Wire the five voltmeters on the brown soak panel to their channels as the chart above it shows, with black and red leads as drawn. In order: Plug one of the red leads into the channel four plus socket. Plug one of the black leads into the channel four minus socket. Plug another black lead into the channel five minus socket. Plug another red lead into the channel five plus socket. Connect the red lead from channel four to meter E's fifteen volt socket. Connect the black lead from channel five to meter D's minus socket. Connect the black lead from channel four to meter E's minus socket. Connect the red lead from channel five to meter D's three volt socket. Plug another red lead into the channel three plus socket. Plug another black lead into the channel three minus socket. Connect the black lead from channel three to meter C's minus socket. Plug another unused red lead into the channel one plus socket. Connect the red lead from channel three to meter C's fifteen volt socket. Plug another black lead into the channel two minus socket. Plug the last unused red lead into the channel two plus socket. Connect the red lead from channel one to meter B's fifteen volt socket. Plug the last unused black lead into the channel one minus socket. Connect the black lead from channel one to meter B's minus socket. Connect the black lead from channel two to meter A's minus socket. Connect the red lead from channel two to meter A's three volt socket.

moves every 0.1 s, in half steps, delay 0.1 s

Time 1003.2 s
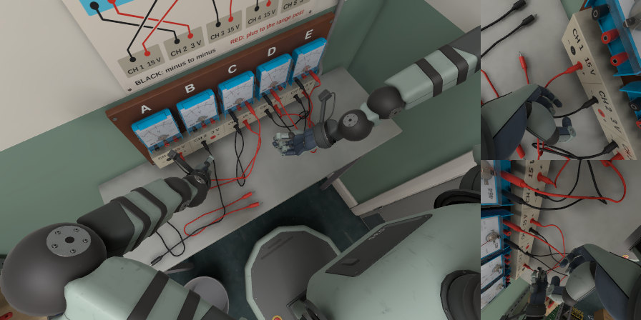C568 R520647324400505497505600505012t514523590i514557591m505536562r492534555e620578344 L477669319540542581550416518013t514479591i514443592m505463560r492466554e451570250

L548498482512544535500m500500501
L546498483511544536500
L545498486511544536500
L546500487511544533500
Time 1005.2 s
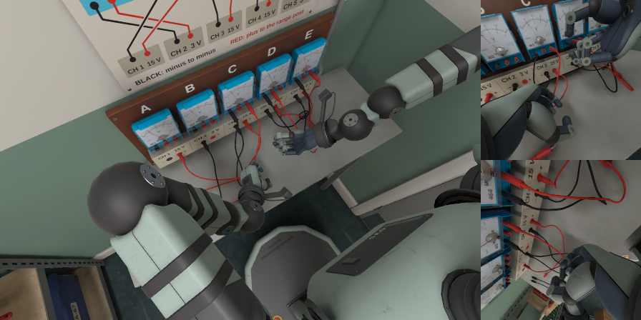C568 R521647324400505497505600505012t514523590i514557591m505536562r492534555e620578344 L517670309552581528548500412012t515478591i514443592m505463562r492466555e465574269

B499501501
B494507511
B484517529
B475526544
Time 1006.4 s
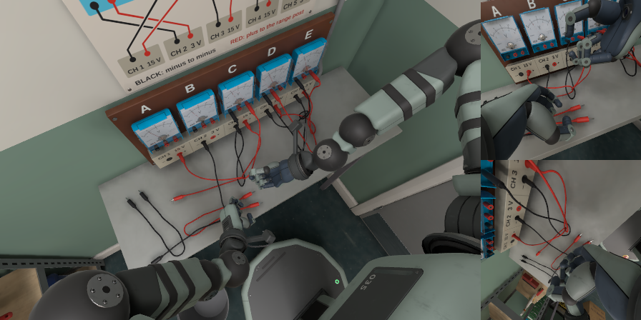C568 R504648301402505483504600505012t514523590i514557591m505536562r492534555e599578333 L503670285547581535560499420012t515478591i514443592m505463562r492466555e458574236

hold
hold
hold
hold
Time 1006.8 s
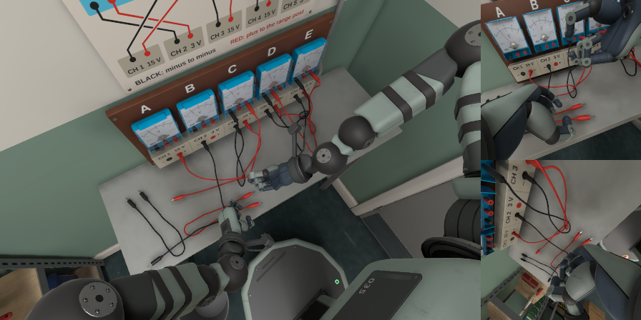C568 R504647298402505482504600506012t514523590i514557591m505536562r492534555e599578333 L502670283547581535560500420012t515478591i514443592m505463562r492466555e457574236

hold
R512498511500502500500 L497500495
R526498531500506500500 L494504494
R542498556500510500500 L492516495
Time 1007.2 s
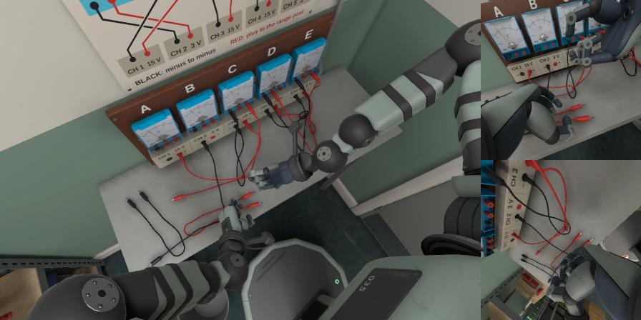C568 R504647300402505483504600505012t514523590i514557591m505536562r492534555e601578333 L502670283547581535560499420012t515478591i514443592m505463562r492466555e457574236

R553498573500512500500 L492526498
R561498582502514499500 L496534500
R558498577502514499500 L499534503
R547498563500512500500 L504530502
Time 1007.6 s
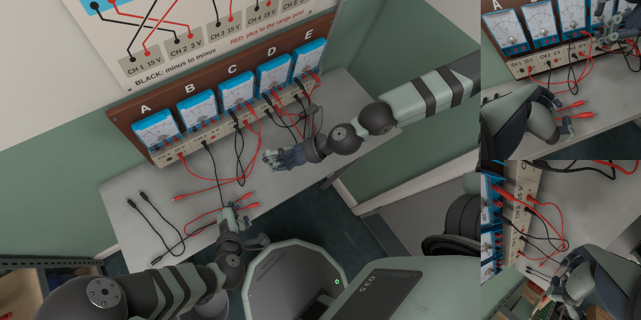C568 R515647314401505491505600505012t514523590i514557591m505536562r492534555e618580329 L501675283547581535560499420012t515478591i514443592m505463562r492466555e456580236

R533498545500508500500 L506522501501498502500
R517498523 L504510500
hold
hold
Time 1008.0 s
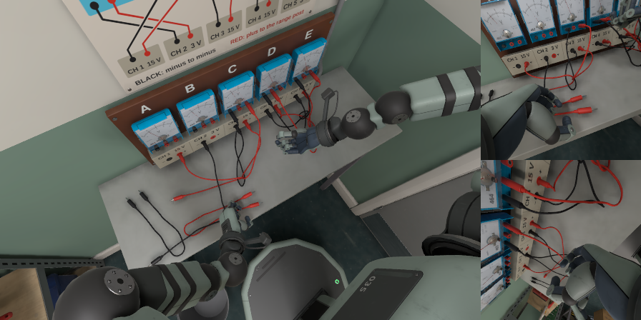C568 R522647325400505497505600505012t514523590i514557591m505536562r492534555e629583324 L502680284546581536561500421012t515478591i514443592m505463562r492466555e457585238

hold
hold
hold
L498498497
hold
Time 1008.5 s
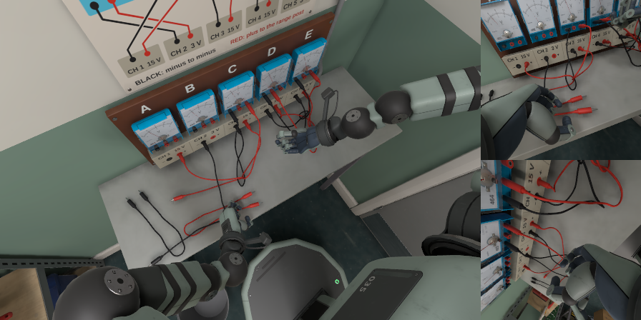C568 R522647325400505497505600505012t514523590i514557591m505536562r492534555e629583324 L502680284546581536561500421012t515478591i514443592m505463562r492466555e457585238

hold
hold
L503500498499504498500t499504500i499497500
L507500500496508498500t499508501i499493500
L508500502496508498500t499510500i499490499
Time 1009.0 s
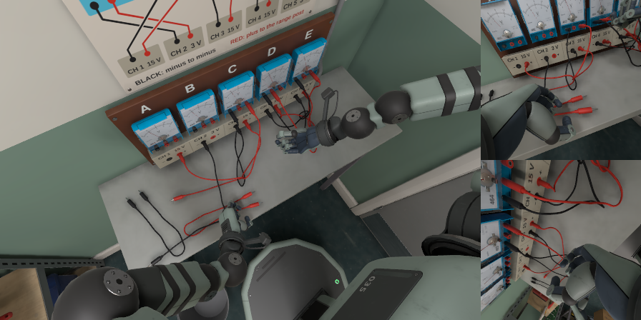C568 R522647325400505497505600505012t514523590i514557591m505536562r492534555e629583324 L502680284547581535560500420013t514478591i514443592m505463562r492466555e457585238

L507500500494508499500t499510501i499489501
L509502499493508497500t499511504i499489505
L507500500493508497500t499511508i499490508
L507500500496508498500i500494507
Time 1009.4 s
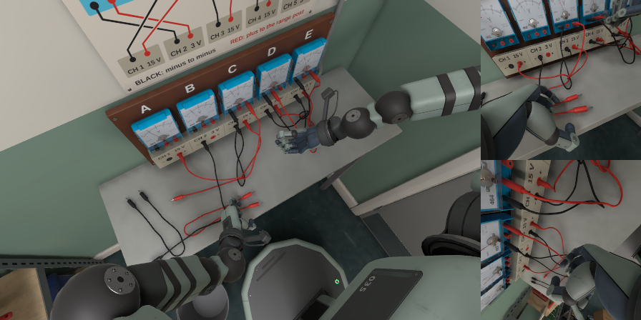C568 R522647325400505497505600505012t514523590i514557591m505536562r492534555e629583324 L504680285550582529555495417032t513491593i513430594m505463562r492466555e458582239

L507500500496508498500i500497504
L510502501493508497500
L508500502494508499500t500501501
L508500502496508498500
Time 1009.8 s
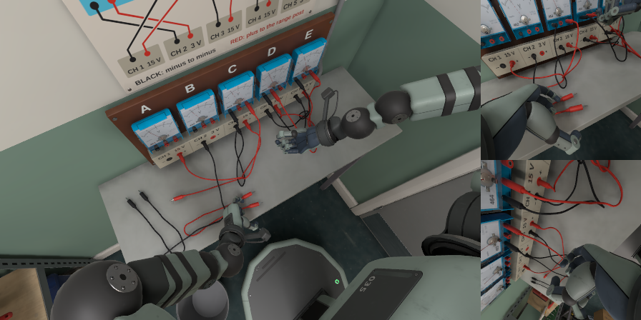C568 R522647325400505497505600505012t514523590i514557591m505536562r492534555e629583324 L506680285553582522550491414043t513498599i512423601m505463562r492466555e459580240

L507500500496508498500
L509500499494508499500
L507500500494508499500
L508500502495508496500
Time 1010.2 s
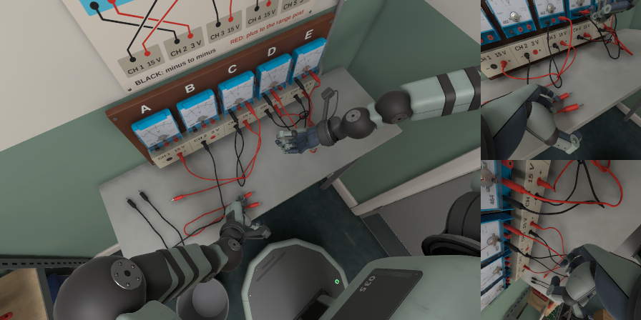C568 R522647325400505497505600505012t514523590i514557591m505536562r492534555e629583324 L507681286555582516545487411044t513499600i512423601m505463562r492466555e461578241

L508502502495508496500
L506512498
L502522499
L499520498
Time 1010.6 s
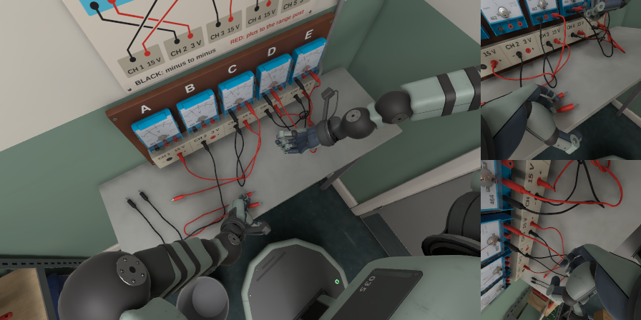C568 R522647325400505497505600505012t514523590i514557591m505536562r492534555e629583324 L509682286558581511540484410044t513499600i512423601m505463562r492466555e462578242

L497512502501500502500
L495508508509500504500
L495508515518500505500
L493506519523500507500
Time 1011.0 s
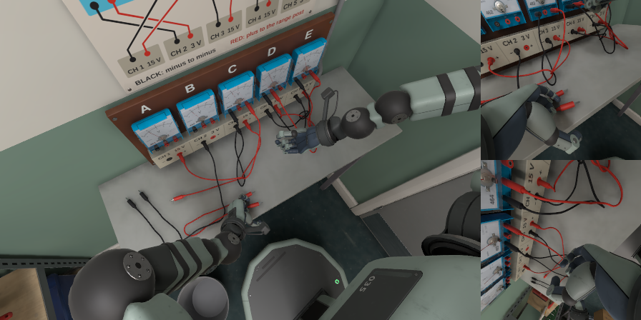C568 R522647325400505497505600505012t514523590i514557591m505536562r492534555e629583324 L509685287557581513540486409044t513499600i512423601m505463562r492466555e462582243

L493506519523500507500
L496504512
L498500504506500501500
hold
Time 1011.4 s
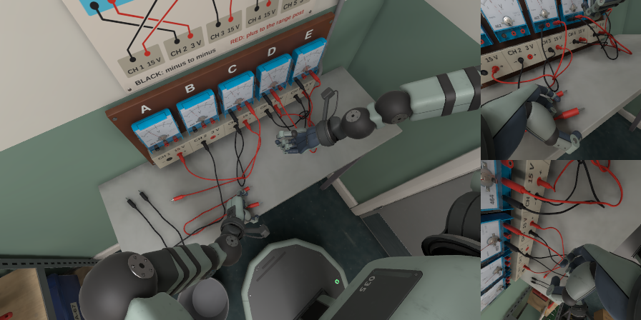C568 R522647325400505497505600505012t514523590i514557591m505536562r492534555e629583324 L507687292553581524540500408044t513499600i512423601m505463562r492466555e461589242

Lt500498498i500501498
Lt500495494i500505494
Lt500492491i500508491
Lt501490493i501509493
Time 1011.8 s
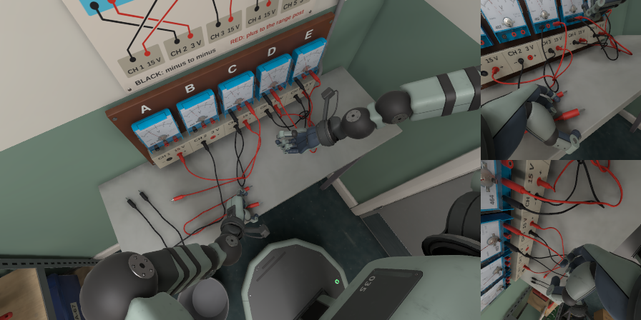C568 R522647325400505497505600505012t514523590i514557591m505536562r492534555e629583324 L507686292553581524540501408040t513497598i512425598m505463562r492466555e461589242

Lt501490496i501509497
Lt501489498i501510499
Lt501490499i501505499
Li501505500
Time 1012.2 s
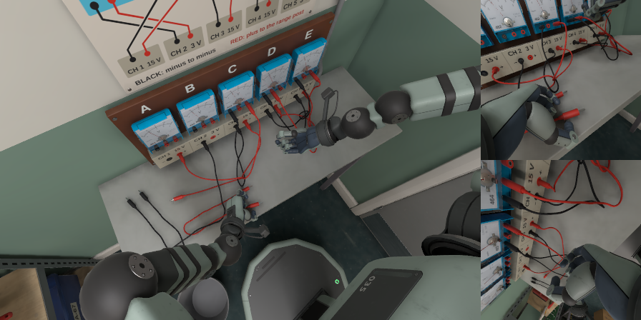C568 R522647325400505497505600505012t514523590i514557591m505536562r492534555e629583324 L507686292554581524540501408022t514485591i513437592m505463562r492466555e460589242

Lt500501500i500502499
Lt500500499i501507498m500500499r500500498
Lt499504500i500502500m500500501r500501500
Lt500499500i500501501m500500501r500500501
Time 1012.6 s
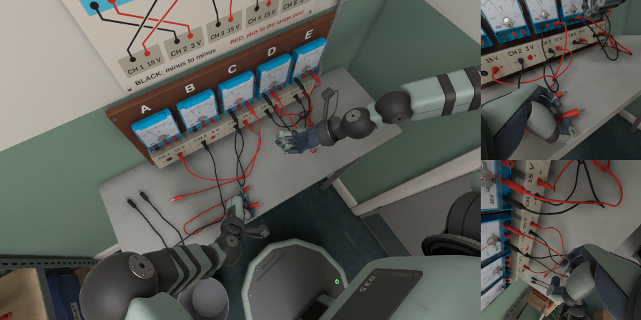C568 R522647325400505497505600505012t514523590i514557591m505536562r492534555e629583324 L507686292554581524540501408015t514480590i514443591m505463562r492466555e461589242

Li500500501m500500501r500500501
Lt501492498i501507497m500500498r500499499
L501500497t500499500i500501500m501500500r501500500
L504506495t500499501i499498501r500500501
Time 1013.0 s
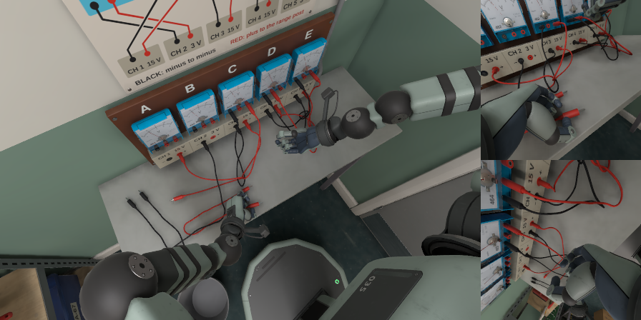C568 R522647325400505497505600505012t514523590i514557591m505536562r492534555e629583324 L507686292554581524540501408011t514478590i515445591m505463562r492466555e461589242

L507512496i499496502m500500501r500500501
L505516497
L501514497
hold
